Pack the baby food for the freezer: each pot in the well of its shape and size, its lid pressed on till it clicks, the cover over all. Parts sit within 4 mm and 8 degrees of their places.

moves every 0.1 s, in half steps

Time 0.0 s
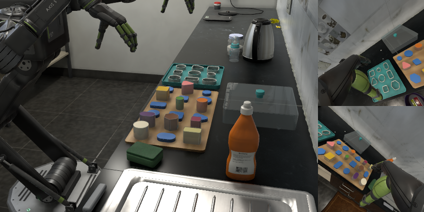C525 R464575526501600501599499484096t515488623i521606624m504606625r487607622l472604602e389570494 L518567631500600500401500515096t515512623i521394624m504394625r487393622l472396602e461556694

R498498502 L498498502
hold
Li501500500r500511501l500502501
Li502500500m501500500r500542494l502524507
Li502500500m502500500r502563467l506554496
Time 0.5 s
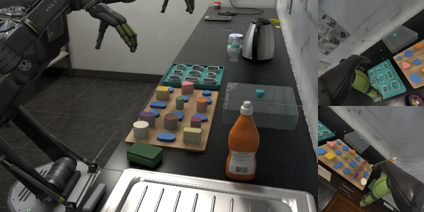C525 R464575526501600501599500484096t515488623i521606624m504606625r487607622l472604602e389570494 L518567631500600501401500515096t515512623i523395624m505394625r487425619l473412608e461556694

Lr503549448l507560468
Lr502521458l505537455
Ll501510466
hold
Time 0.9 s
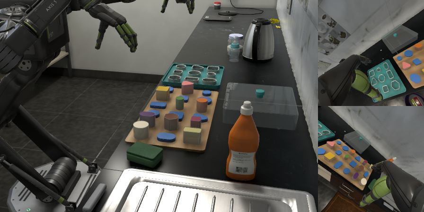C525 R464575526501600501599500484096t515488623i521606624m504606625r487607622l472604602e389570494 L518567631500600500401500515096t515512623i523394624m506394625r490460570l478462564e461556694

Lr500500498l500498495
Lr500500498l500499497 B502495496
Lr500500498l501500498 B507484486
Lr500500498 B512470473
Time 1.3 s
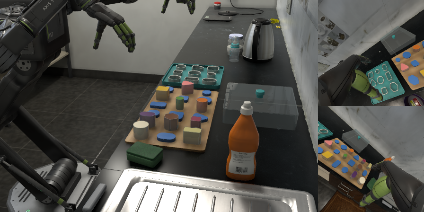C525 R462574521501600500598499481096t515488623i521606624m504606625r487607622l472604602e387570490 L519567625500600499402500518096t515512623i523394624m506394625r490460568l479461560e463556689

Lr500500498 B516458463
B518453459
Lr500499499 B518455460
B514464468
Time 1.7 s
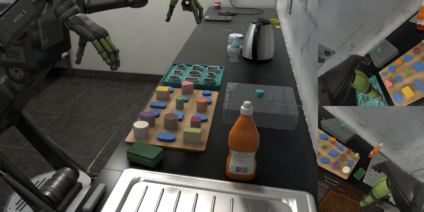C525 R454576487500600501595500470096t515488623i521606624m504606625r487607622l472604602e375570469 L522568583500600501404500529096t515512623i523394624m506394625r490460566l479461560e473556658

B509478480
B505490491
B508491489
B517481478
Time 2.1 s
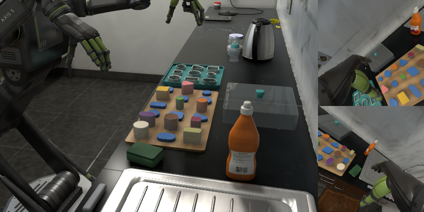C525 R449573481501600499594499466096t515488623i521606624m504606625r487607622l472604602e371570461 L522567575500600499406501533096t515512623i523394624m506394625r490460566l479461560e477557647

B528469465
B535461457
B536458455
B533460458
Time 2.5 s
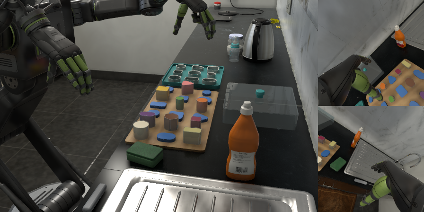C525 R443576447500600501589500454096t515488623i521606624m504606625r487607622l472604602e362570443 L526568530500600501411499545096t515512623i523394624m506394625r490460566l479461560e489556613

B528467465
B518479477
B507492490
hold
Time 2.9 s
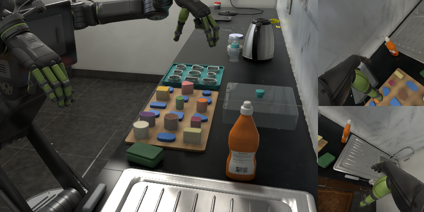C525 R437575435501600501586500449096t515488623i521606624m504606625r487607622l472604602e355570432 L525567514500600501413500550096t515512623i523394624m506394625r490460566l479461560e495556594

hold
hold
hold
hold
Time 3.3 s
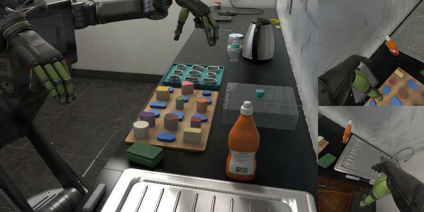C525 R438575436501600501586500449096t515488623i521606624m504606625r487607622l472604602e355570433 L525568515500600500413500550096t515512623i523394624m506394625r490460566l479461560e495556593

hold
hold
hold
hold
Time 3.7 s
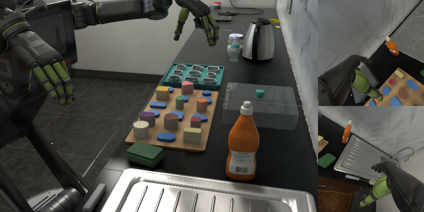C525 R437575436501600500586500449096t515488623i521606624m504606625r487607622l472604602e355570432 L525567515500600500413500550096t515512623i523394624m506394625r490460566l479461560e495556593

L500516528500496500500t500495501i500507501m500506500
L502534554500494500500t500488501i500515501m500512500
L503546580500492500500t500487501i500514501m500512500
L503552591500492500500t500487500i501511500m500512500
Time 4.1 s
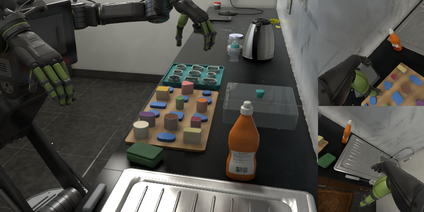C525 R438575436501600501586500449096t515488623i521606624m504606625r487607622l472604602e355570433 L526575527501600500411500545077t515499624i523410626m506406625r490460566l479461560e497562603

L501556595500492500500t500488500i501511500m500512500
L501558595500492500500t500493500i500503500m500508500
L501558593500490502500t500493500i500502500m500503500r500500499l500499499
L503556591500492502500t500496500i500503500m500504500l500499500e477528594
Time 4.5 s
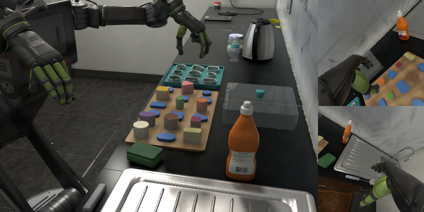C525 R437575436501600501586500449096t515488623i521606624m504606625r487607622l472604602e355570433 L526588547501600500408501540058t515489624i524416626m506416625r490460566l479461559e495571623

L503556592500492502500t500495500i500503500e469522597
L501558593500492500500t500487499i499508499m500508499r500500497l500500498e463518594
L501558593500492500500t500497500i500502500m500502500r500500501l500501500
L503558592500492500500t500503500i500499500m500499500r500500501
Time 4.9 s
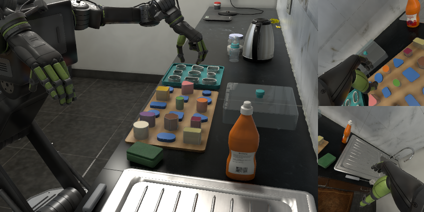C525 R438575436501600500586500449096t515488623i521606624m504606625r487607622l472604602e355571433 L527601566501600500406501534045t515481624i524422625m506421625r490460565l479461559e487575644

L503556592500490500500
L501556593500490500500t500504500
L501558591500492502500
L502558587500492502500
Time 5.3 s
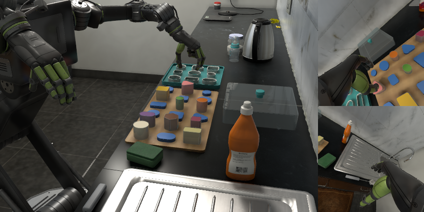C525 R438575436501600500586500449096t515488623i521606624m504606625r487607622l472604602e356570433 L527612584500600500404500529052t515486624i524419625m506419625r490460566l478461559e474574661

L501558566500492500500
L500556544500492500500
L499546522
L499532508
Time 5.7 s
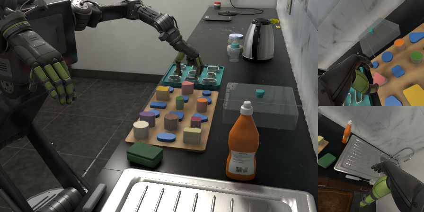C525 R438575436501600500586500449096t515488623i521606624m504606625r487607622l472604602e356571433 L528625594500600500403500524052t515487624i524419625m506419625r490460566l478461559e468572668

L498518502
hold
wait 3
L498496500
L496494501
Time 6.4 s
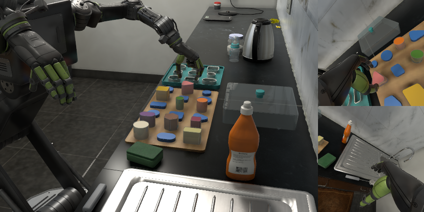C525 R438575436501600500586500449096t515488623i521606624m504606625r487607622l472604602e356571433 L528627594500600500403500524052t515487624i524419625m506419625r490460566l478461559e468572668

hold
hold
hold
L498508498
L497520494
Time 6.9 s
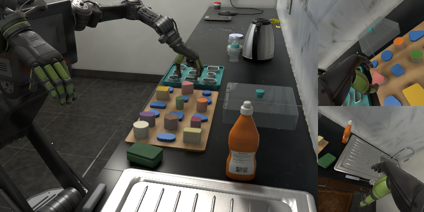C525 R438575436501600500586500449096t515488623i521606624m504606625r487607622l472604602e356570433 L528627594500600500403500524052t515487624i524419625m506419625r490460566l478461559e468572668

L497530496
L498532500502500498500
L498526500
L498516500
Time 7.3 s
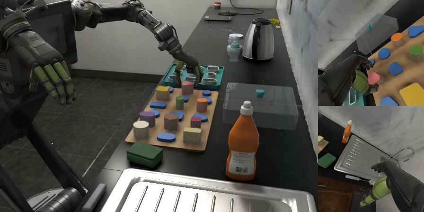C525 R438575436501600500586500449096t515488623i521606624m504606625r487607622l472604602e356571433 L527633594501600501403500524052t515487624i524419625m506419625r490460566l478461559e468574667

L498506502
hold
hold
L498498500t500494500i500506500m500506500
Lt500488500i500512500m500512500
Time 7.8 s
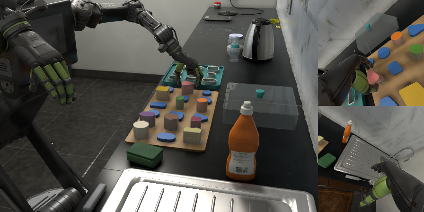C525 R438575436501600500586500449096t515488623i521606624m504606625r487607622l472604602e356571433 L528634594501600501403501524050t515486624i524421625m506421625r490460566l478461559e468574667

Lt500498500i500501500m500501500
Lt500492499i500501499m500502499r500500499l500499499
Lt501484497i499503499m500506498r500500497l501500497
Lt501479495i499508498m500510497l501499497
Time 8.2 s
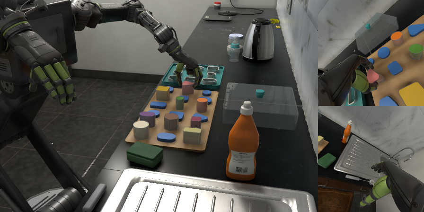C525 R438575436501600500586500449096t515488623i521606624m504606625r487607622l472604602e356571433 L527635594501600501403501524041t515480624i524426625m506422625r490460565l479461558e468574667

L498492500t501482496i499507499m500511497r500500497
L498470502t501480495i499510498m500514496r500500497l501499498
L501446510l500500498
L508440539i499509499r500500497l500500498
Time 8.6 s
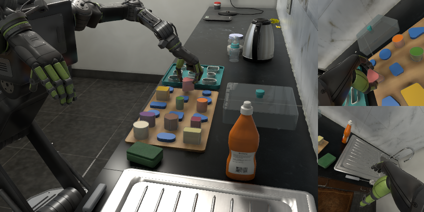C525 R438575436501600500586500449096t515488623i521606624m504606625r487607622l472604602e356571433 L528629595501600501403501524039t516479624i524427625m506423625r490460561l479460555e468573668

L514446571l500500498
L521458592r500499497l500499498
L524470600
L524482602
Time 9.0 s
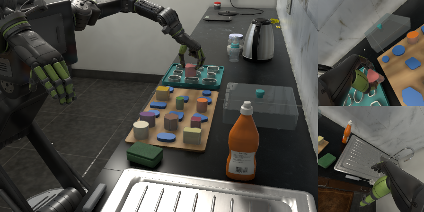C525 R438575436501600500586500449096t515488623i521606624m504606625r487607622l472604602e356570433 L532620612501600501403501524039t516479624i524427625m506423625r490459558l478459553e458564675

L525490604t500480495r500499499l500499498
L525496604e462480517
L523496604
L523496604r499499499
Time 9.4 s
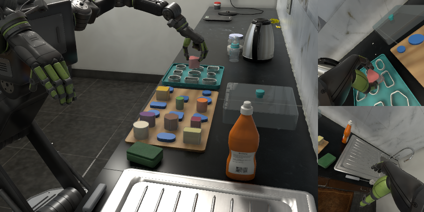C525 R438575436501600500586500449096t515488623i521606624m504606625r487607622l472604602e356571433 L537619634501600501403500524039t516479624i524428625m506423625r490458557l478458551e449558679

L523498604
L525498604
L524500600
L519512580500500500500
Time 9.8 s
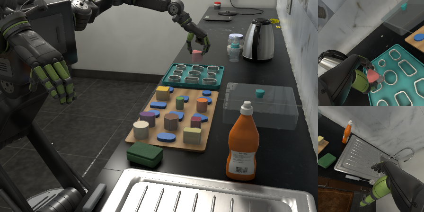C525 R438575437501600500586500449096t515488623i521606624m504606625r487607622l472604602e356571433 L543619657500600501403500524039t516479624i524428625m506423625r490458556l478458551e447557679

L512526557
L506532529
L501528510
L498516500
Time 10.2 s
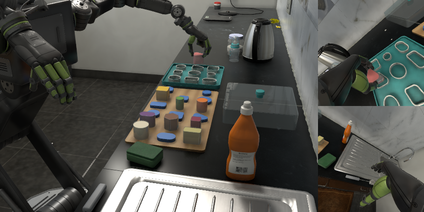C525 R438575437501600500586500449096t515488623i521606624m504606625r487607622l472604602e356571433 L545625665500600500403500524039t515479624i524428625m506423625r490458556l478458551e449559679

hold
hold
hold
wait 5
L498498500
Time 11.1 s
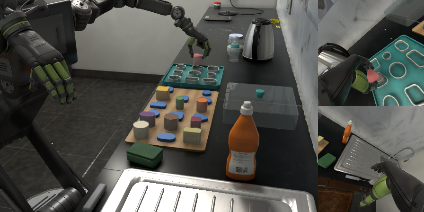C525 R438575437501600500586500449096t515488623i521606624m504606625r487607622l472604602e356571433 L545627665500600501403500524039t515479624i524428625m506423625r490458556l478458551e449559679

L498504500500502500500
L498508500t499480496r500499499
L498508498500504500500
L496508499
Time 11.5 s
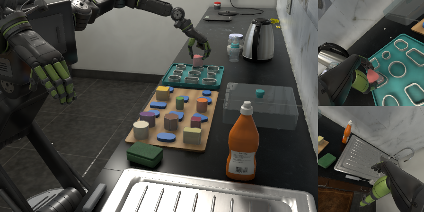C525 R438575437501600500586500449096t515488623i521606624m504606625r487607622l472604602e356571433 L545629665500600501403500525039t514480624i523428625m506423625r490457556l478458551e450560679

L496508501500502498500
L496508501
L498508500
L498508498
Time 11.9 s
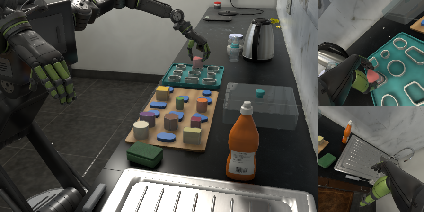C525 R438575437501600500586500449096t515488623i521606624m504606625r487607622l472604602e356571433 L544631665501600500403501526039t514480624i523428625m506423625r490457556l478458551e450560679

L498508498t502479495m500513497
L498512500
L498516500
L500496502
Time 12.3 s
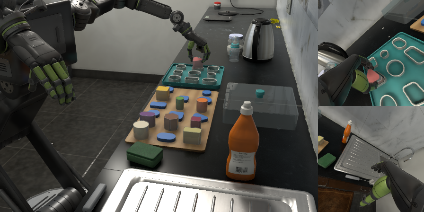C525 R437575436501600500586499449096t515488623i521606624m504606625r487607622l472604602e356571432 L544632665502600500404502526039t515481624i523428625m506424625r490457556l478458551e450560678

L500494502
hold
hold
hold
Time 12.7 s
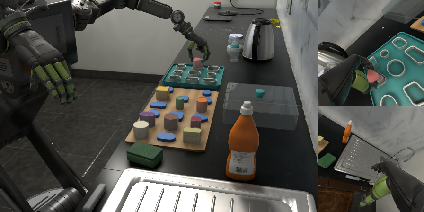C525 R438575437501600500586500449096t515488623i521606624m504606625r487607622l472604602e356571433 L545632665501600500403501526039t515480624i523428625m506424625r490457556l478458551e450560678

hold
hold
L498500498
L498504498
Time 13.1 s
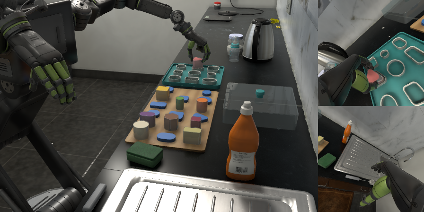C525 R438575437501600500586500449096t515488623i521606624m504606625r487607622l472604602e356571433 L544632665501600500403501526039t515480624i523428625m506424625r490457556l478458551e450560678

L498504498
L498504500
L498504500
L498502498
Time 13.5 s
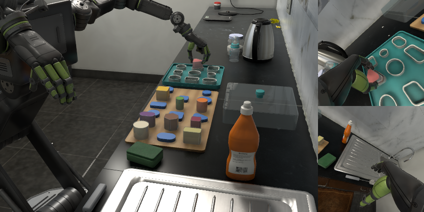C525 R438575437501600500586500449096t515488623i521606624m504606625r487607622l472604602e356571433 L544634665501600500404501526039t515480624i523428625m506424625r490457556l478458551e451560678

L498502498
L498504498
L498504500
L498504500
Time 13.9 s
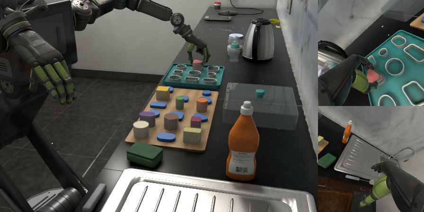C525 R438575437501600500586500449096t515488623i521606624m504606625r487607622l472604602e356571433 L544635665501600500403501526039t515480624i523428625m506424625r490457556l478458551e451561678

L498504498
L498504498
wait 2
L498502500
hold
L500500498
L499498496
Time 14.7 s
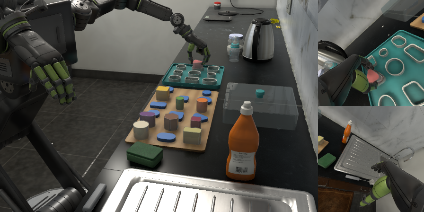C525 R437575436501600500586500449096t515488623i521606624m504606625r487607622l472604602e356571433 L544635665501600500403501526039t515480624i523428625m506424625r490457556l478458551e451561678

L497500496
L496498499
L494496501
L496498499
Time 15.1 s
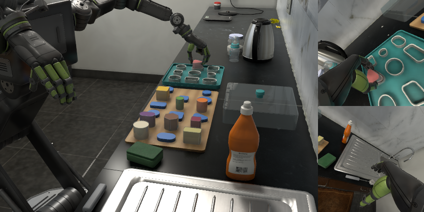C525 R438575436501600500586500449096t515488623i521606624m504606625r487607622l472604602e356571433 L544635665501600500404501526039t515480624i524428625m506423625r490457556l478458551e451560678

L498500498
L498502500
L498502500
hold
L498502500
L498500502
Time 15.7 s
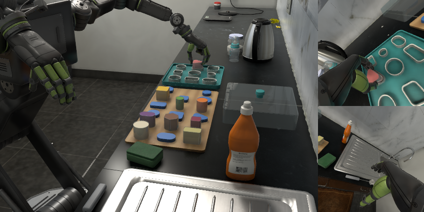C525 R438575436501600500586500449096t515488623i521606624m504606625r487607622l472604602e356571433 L544635665501600500403501526039t515480624i524428625m506423625r490457556l478458551e451561678

L499500504
L501500504
L503498504
hold
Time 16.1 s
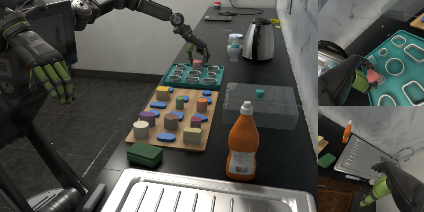C525 R437575436501600500586500449096t515488623i521606624m504606625r487607622l472604602e356571432 L544635665501600500403501526039t515480624i524428625m506423625r490457556l478458551e451561678

hold
L502494500
L504496497
L501500496
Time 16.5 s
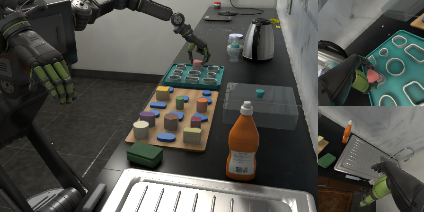C525 R438575437501600500586500449096t515488623i521606624m504606625r487607622l472604602e356571433 L545635665501600500403500526039t515480624i524428625m506424625r490457556l478458551e452561678

L500502498
L500504500
L498504498
hold
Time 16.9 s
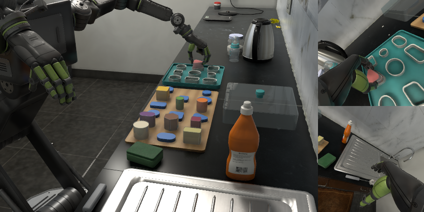C525 R437575436501600500586500449096t515488623i521606624m504606625r487607622l472604602e356571433 L545635665501600500403501526039t515480624i524428625m505424625r490457556l478458551e452561678

L500502498
L499500496
L497502494
L495500495
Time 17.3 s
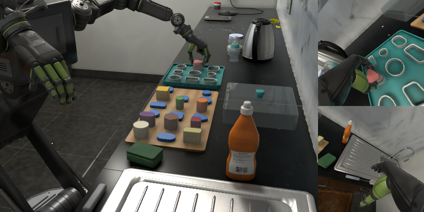C525 R438575437501600500586500449096t515488623i521606624m504606625r487607622l472604602e356571433 L545635665501600501403501526039t515480624i524428625m505424625r490457556l478458551e452561678

L495498493
hold
L495498497
L494496497
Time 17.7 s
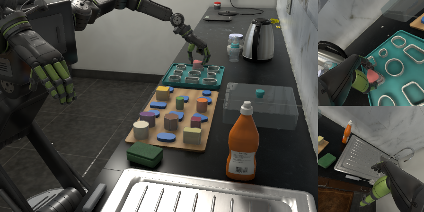C525 R438575437501600500586500449096t515488623i521606624m504606625r487607622l472604602e356571433 L544635664501600500403501526039t515480624i523429625m505423625r490457556l478458551e451561678

L494498499
L498502500
hold
L498502498
hold
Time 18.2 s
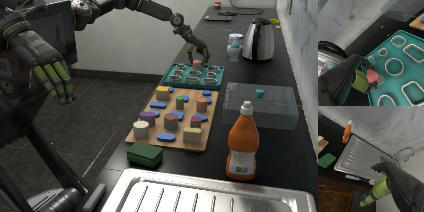C525 R437575436501600500586500449096t515488623i521606624m504606625r487607622l472604602e356571433 L544635664501600500403501526039t515480624i524429625m505423625r490457556l478458551e451561678

L496500503
L496498503
hold
L497496505
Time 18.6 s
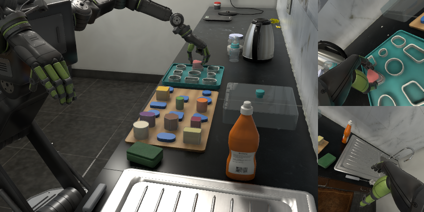C525 R438575436501600500586500449096t515488623i521606624m504606625r487607622l472604602e356571432 L544635665501600500404501526039t515480624i524429625m505423625r490457556l478458551e451560678

hold
L497500505
hold
L496502503
hold
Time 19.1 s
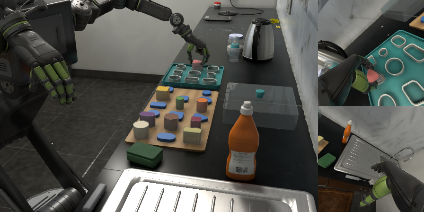C525 R438575436501600500586500449096t515488623i521606624m504606625r487607622l472604602e356571433 L544635665501600500404501526039t515480624i524429625m505423625r490457556l478458551e451560678

L498504502
hold
L498500500
L498500502
L501500504
L503498504
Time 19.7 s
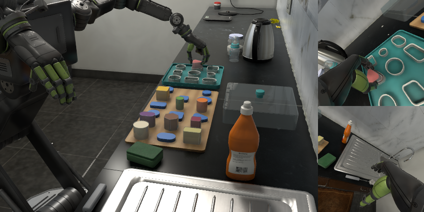C525 R438575436501600500586500449096t515488623i521606624m504606625r487607622l472604602e356571433 L544635666501600500404501526039t516480624i524429625m505423625r490457556l478458551e451560678

hold
L500498500t499480495i499507498
L502496500
L504496499
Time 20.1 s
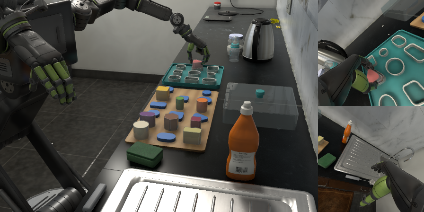C525 R438575436501600500586500449096t515488623i521606624m504606625r487607622l472604602e356571433 L544635666501600500403501526039t515480624i524429625m505423625r490457556l478458551e451561678

L502498500
L502500500
L500502500
L500502498
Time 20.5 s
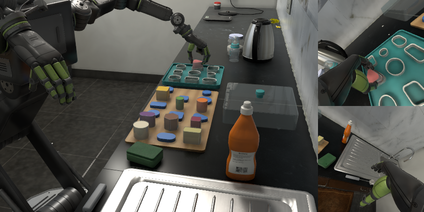C525 R437575436501600500586500449096t515488623i521606624m504606625r487607622l472604602e356571433 L544635666501600500403501526039t515480624i524429625m505424625r490457556l478458551e451561678

L500504500
hold
L498504498
hold
L498506498
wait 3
L497504496
L500502498
